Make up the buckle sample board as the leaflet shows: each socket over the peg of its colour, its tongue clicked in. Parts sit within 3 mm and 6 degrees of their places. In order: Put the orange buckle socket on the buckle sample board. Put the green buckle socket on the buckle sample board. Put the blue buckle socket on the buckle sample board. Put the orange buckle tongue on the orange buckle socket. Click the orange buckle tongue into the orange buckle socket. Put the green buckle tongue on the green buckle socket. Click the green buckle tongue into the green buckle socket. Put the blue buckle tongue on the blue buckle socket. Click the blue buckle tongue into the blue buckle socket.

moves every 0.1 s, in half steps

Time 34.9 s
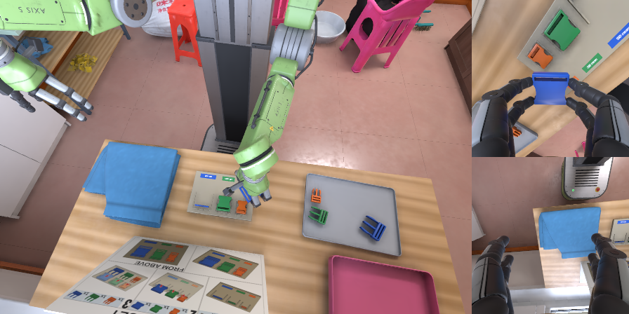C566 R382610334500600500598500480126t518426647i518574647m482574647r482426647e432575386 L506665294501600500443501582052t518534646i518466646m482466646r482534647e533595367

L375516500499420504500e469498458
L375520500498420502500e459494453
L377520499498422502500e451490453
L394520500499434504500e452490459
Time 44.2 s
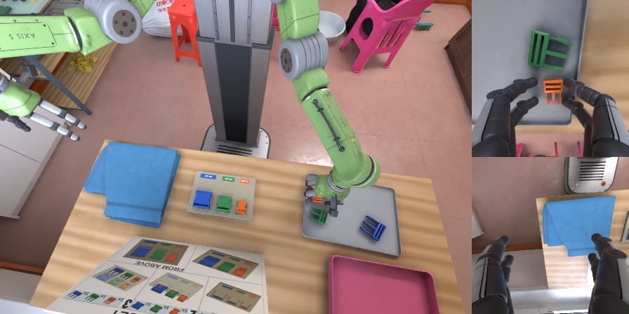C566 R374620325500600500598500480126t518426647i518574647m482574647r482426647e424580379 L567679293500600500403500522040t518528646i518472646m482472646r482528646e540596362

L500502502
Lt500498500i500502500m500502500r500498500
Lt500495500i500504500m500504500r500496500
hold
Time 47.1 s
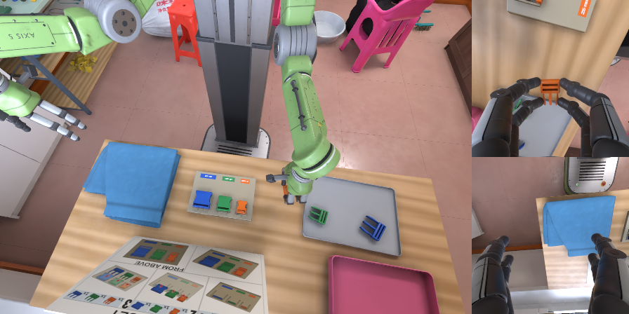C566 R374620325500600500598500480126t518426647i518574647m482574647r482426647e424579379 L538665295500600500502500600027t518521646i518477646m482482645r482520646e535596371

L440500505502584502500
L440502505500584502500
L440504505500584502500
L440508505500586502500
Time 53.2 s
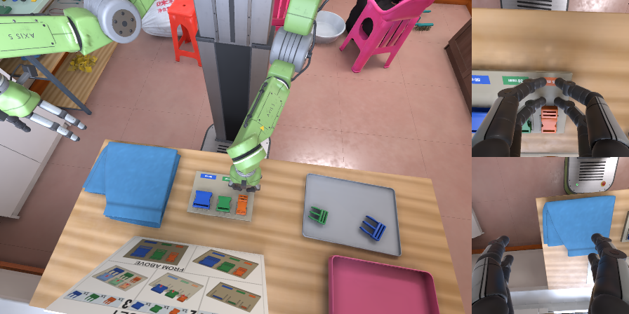C566 R374620325500600500598500480126t518426647i518574647m482574647r482426647e424579378 L504677303500600500599500486012t518514647i518486647m482485646r482514647e534600372

hold
L500500502
hold
hold
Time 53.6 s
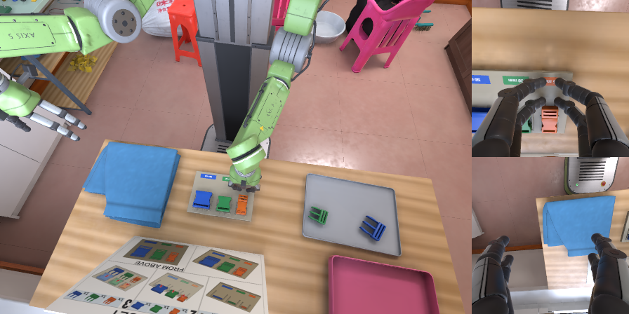C566 R374620325500600500598500480126t518426647i518574647m482574647r482426647e424579379 L504677303500600500599500486012t518514647i518486647m482485646r482514647e534600372

hold
L502492502
L502484502
L508468500500496500500
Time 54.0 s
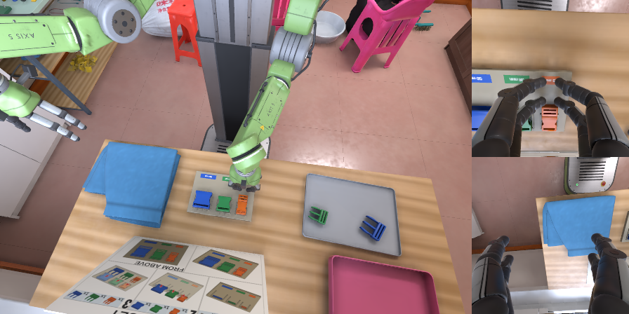C566 R374620325500600500598500480126t518426647i518574647m482574647r482426647e424579379 L504675302500600500599500486012t518514647i518486647m482485646r482514647e535600372

L516456497500490500500t500503500i500497500m500498500r500502500
L532454487500480500500t500508500i500492500m500492500r500508500
L553460479500470500500t500513500i500486500m500487500r500513500
L577468469500456500500t500517500i500483500m500483500r500517500
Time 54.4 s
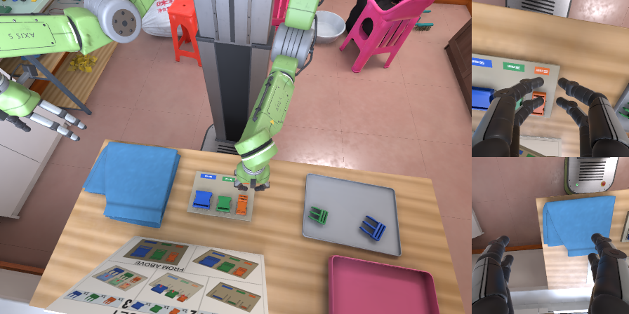C566 R374620325500600500598500480126t518426647i518574647m482574647r482426647e424579379 L511666300500600500600500500026t518521647i518479647m482479646r482520647e535598373

L594476462500444498500i500486500m500486500r500514500
L602482458500440498500
L603490456500438498500
L603500458500438498500
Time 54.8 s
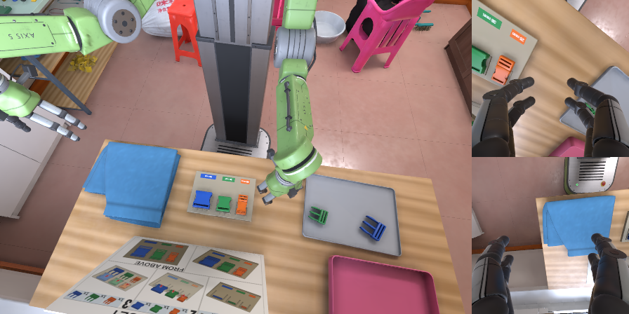C566 R374620325500600500598500480126t518426647i518574647m482574647r482426647e424579379 L532662291499600500590501543052t518534647i518466647m482466646r482534647e535596368

L603506458500438498500
L603516458500438498500
L600522458500440498500
L587526465500448498500
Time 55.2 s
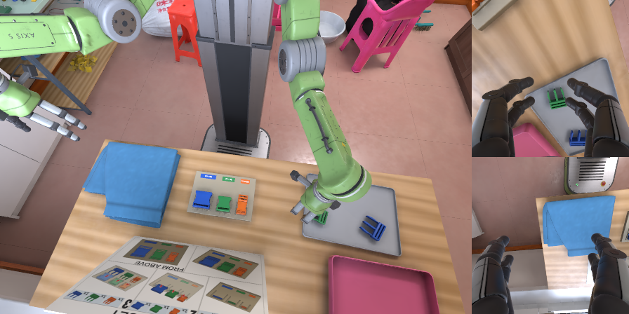C566 R374620325500600500598500480126t518426647i518574647m482574647r482426647e424579379 L554665281499600501562500579053t518534647i518466647m482466646r482534647e539595356

L570526473500460498500
L547522482498474498500
L527516490497484497500
L511508496
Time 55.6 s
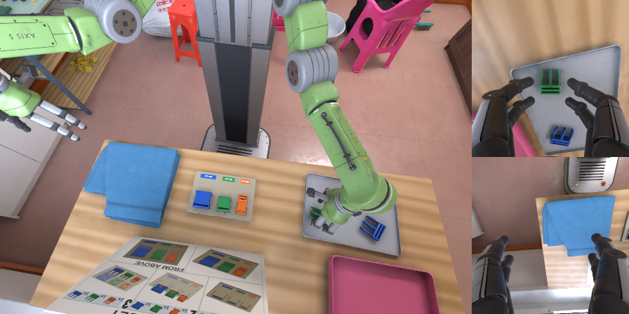C566 R374620325500600500598500480126t518426647i518574647m482574647r482426647e424579379 L565670277499600501543500590053t518534647i518466647m482466646r482534647e543595349

L502500500500498498500
hold
L500500502
L500502500
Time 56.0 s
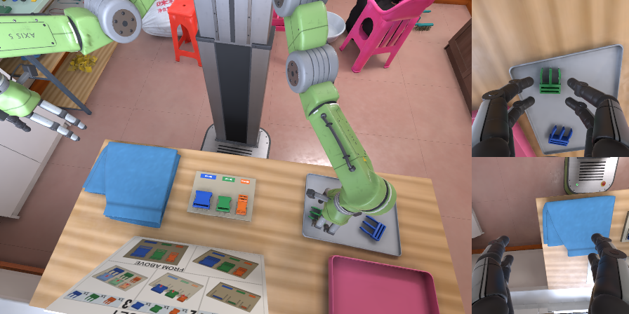C566 R374620325500600500598500480126t518426647i518574647m482574647r482426647e424579379 L565671277500600501542499591053t518534647i518466647m482466646r482534647e543595349

L498512502
L498524502
L498530502
L500528502498498500500
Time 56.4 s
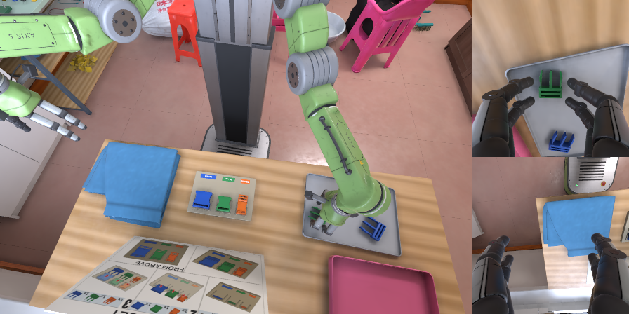C566 R374620325500600500598500480126t518426647i518574647m482574647r482426647e424579379 L565675277500600501542499591053t518534647i518466647m482466646r482534647e543596348

L500522502
L500514502
L500508502
hold
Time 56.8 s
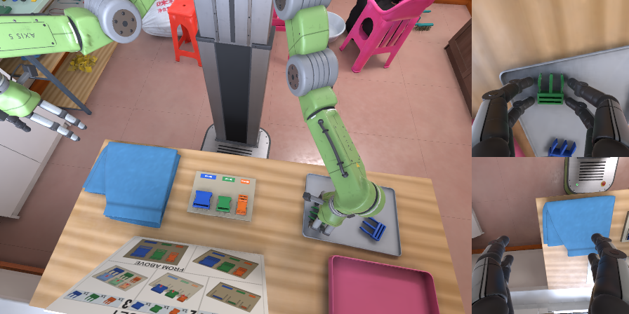C566 R374620325500600500598500480126t518426647i518574647m482574647r482426647e424579379 L565679277500600500541500591053t518534647i518466647m482466646r482534647e543597348

L500500502
Lt500497500i500503500m500503500r500497500
Lt500495500i500505500m500505500r500495500
Lt500495500r500495500
Lt500494500i500505500m500505500r500495500
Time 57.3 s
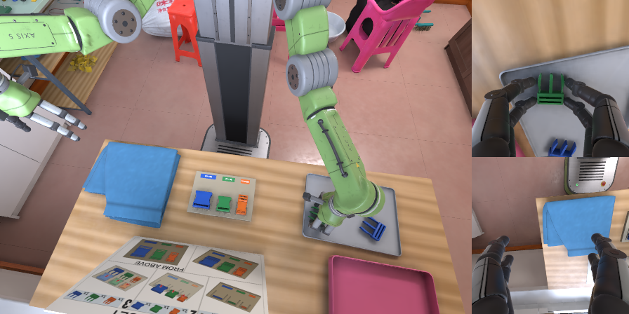C566 R374620325500600500598500480126t518426647i518574647m482574647r482426647e424579379 L565679277500600500541500591044t518529647i518469647m482470647r482530647e543597348

Li500505500m500505500r500495500
Lt500496499i500505499m500505499r500494499
Lt500494498i500509498m500510498r500490497
Lt500492497i500512496m500514496r500486496
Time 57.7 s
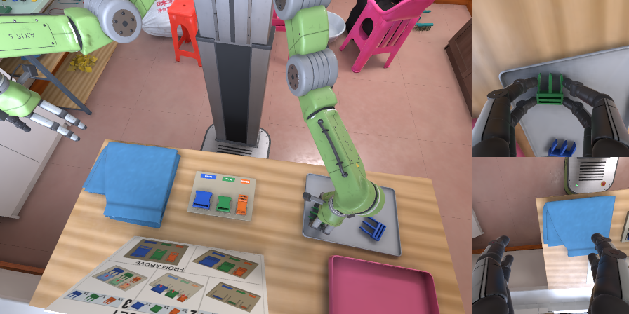C566 R374620325500600500598500480126t518426647i518574647m482574647r482426647e424579379 L565679277500600500541500591036t518525646i518473646m482471647r482528646e543597348

Li500511497
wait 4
L500498502
hold
L500498502
hold
hold
L500490502
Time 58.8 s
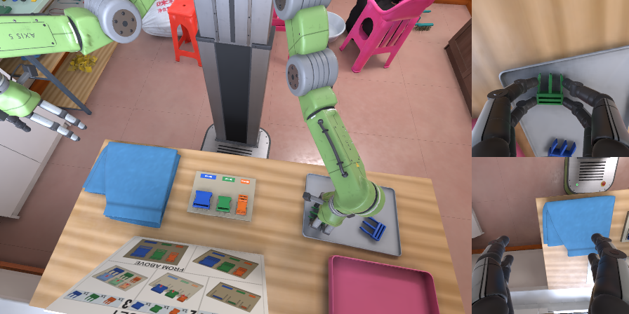C566 R374620325500600500598500480126t518426647i518574647m482574647r482426647e424579379 L565679277500600500541500591035t518525646i518474646m482471646r482528646e543597348

L498482502
L495468503500496500500
L485456507500490500500
L466454513500476500500
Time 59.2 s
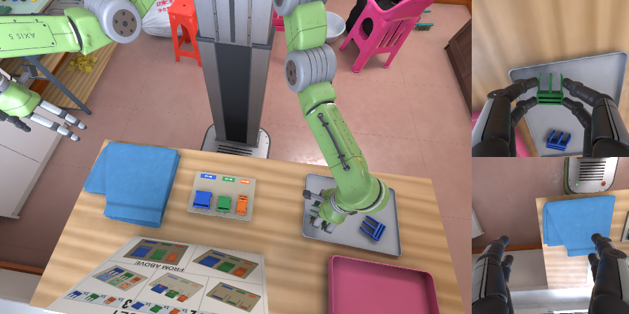C566 R374620325500600500598500480126t518426647i518574647m482574647r482426647e424579379 L563671278500600500536500593035t518525646i518474646m482471646r482528646e542596350

L445460522500462500500
L422466527500446500500
L401472533500432502500
L391480537500424502500
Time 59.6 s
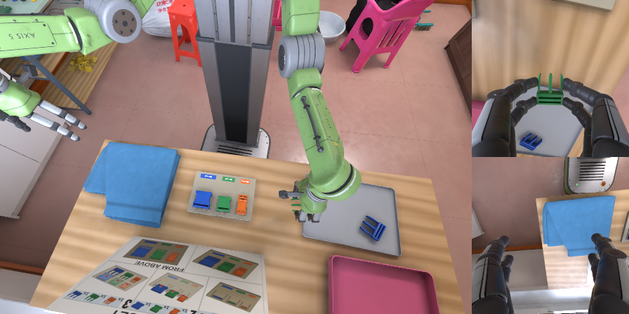C566 R374620325500600500598500480126t518426647i518574647m482574647r482426647e424579379 L545665284500600500493500600035t518525646i518474646m482471646r482528646e537594359

L391488537500424502500
L393494537500424502500
L393500537500424502500
L391508537500424502500
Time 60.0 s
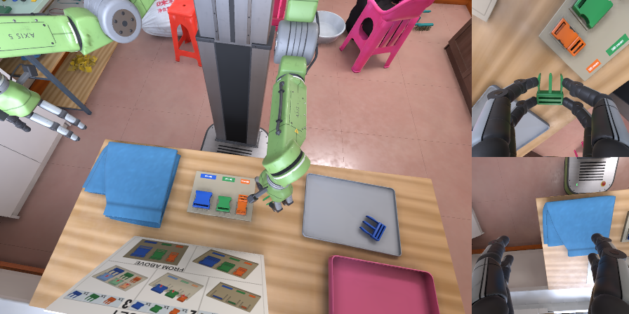C566 R374620325500600500598500480126t518426647i518574647m482574647r482426647e424579379 L521664291501600500441501580035t518525646i518474646m482471646r482528646e534591366

L392514539498424502500
L392520539498422502500
L393526537499424504500
L409528532501436504500
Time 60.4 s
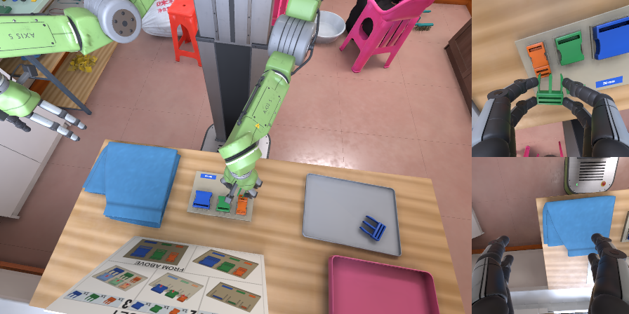C566 R374620325500600500598500480126t518426647i518574647m482574647r482426647e424579379 L498668299501600500407501537035t518525646i518474646m482471646r482528646e532590367

L428526526500450502500
L451522519500466502500
L472518512498478502500
L489508506
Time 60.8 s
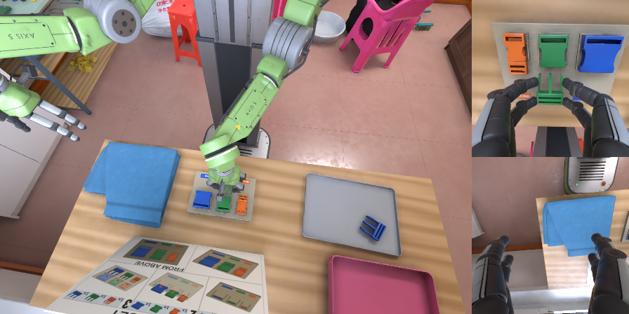C566 R374620325500600500598500480126t518426647i518574647m482574647r482426647e424579379 L489673302501600500401501514035t518525646i518474646m482471646r482528646e529590364

L497502505500498502500
hold
L502500502500500502500
hold
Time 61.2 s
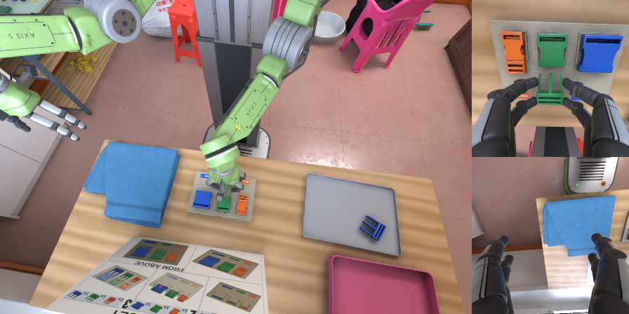C566 R374620325500600500598500480126t518426647i518574647m482574647r482426647e424579379 L489673302500600500401500514035t518525646i518474646m482471646r482528646e529590364

L502500500t500492498i500513497m500517496r500484496
L500506498t500486496i500521493m500525492r500476492
L499514496t500485495i500522492m500526491r500475491
L500518498t500486495i500521493m500525491
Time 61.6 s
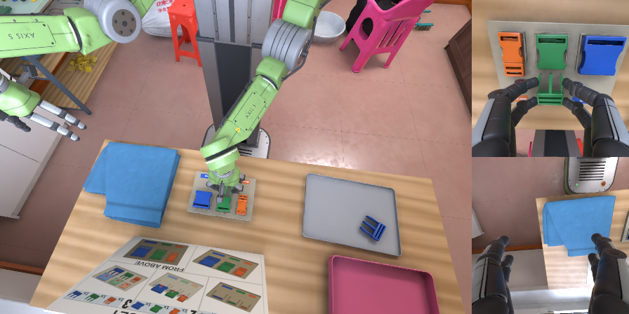C566 R374620325500600500598500480126t518426647i518574647m482574647r482426647e424579379 L488675301500600500401500514034t518525646i518475646m482472646r482527646e529590364

L500516498t500487496i500519494m500523492r500477492
L499510496t500488496i500517494m500522493r500478493
L500502492m500521493r500479493
L500500490i500517495
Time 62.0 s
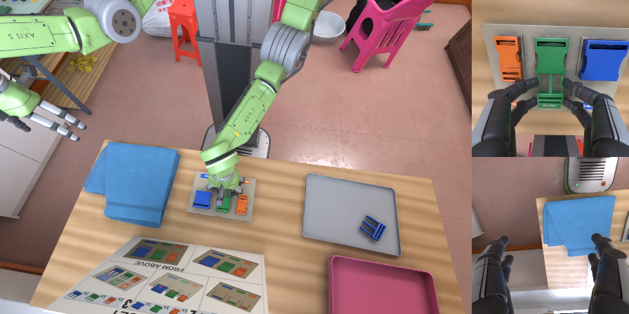C566 R374620325500600500598500480126t518426647i518574647m482574647r482426647e424579379 L488677300500600500401500514034t518525646i518475645m482472646r482527646e528591362

L500500490t500491498i500513497m500516496r500484496
Lt500497499i500504499m500506499r500494499
Lt500501500i500499500m500499500r500501500
Lt500501500i500499500m500499500r500501500
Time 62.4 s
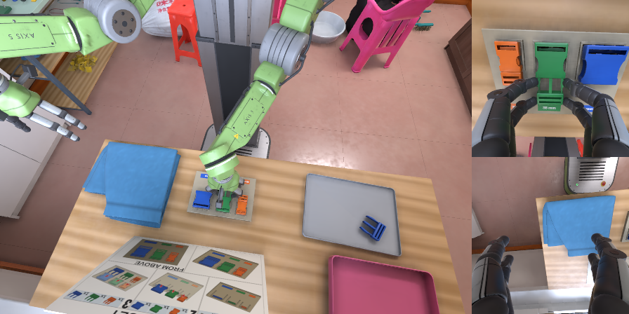C566 R374620325500600500598500480126t518426647i518574647m482574647r482426647e424579379 L488677298500600500401500514038t518527646i518473646m482470646r482529647e527591361

Lt500502500i500499500m500499500r500502500
Lt500502500i500498500m500498500r500502500
Lt500505500i500495500m500496500r500504500
Lt500505500i500495500m500496500
Lm500498500r500502500
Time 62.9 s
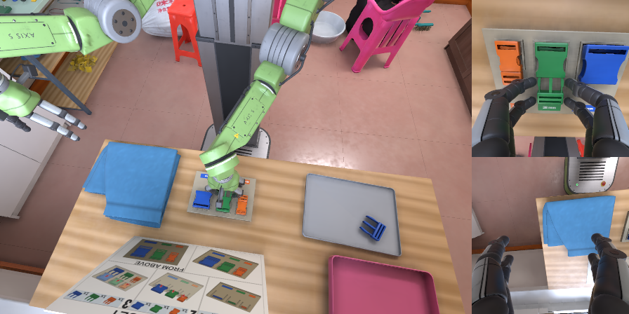C566 R374620325500600500598500480126t518426647i518574647m482574647r482426647e424579379 L488677298500600500401500514046t518531646i518469646m482467646r482532647e527591361

Li500497500
L502498500
L502488500
L500478502t500504500i500497500m500497500r500503500
